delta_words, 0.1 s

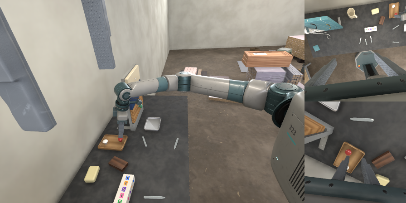R -221 587 676, -23 97 3, 19 8 -98, 40. L -86 66 171, 0 100 0, 16 0 99, 128. Base. Camera 691, -4 51 86, 100 8 0

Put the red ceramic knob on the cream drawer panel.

R left 18 down 21 away 20 tipnear 2 cw 1 tipright 10 L right 0 tipaway 0 B500500500
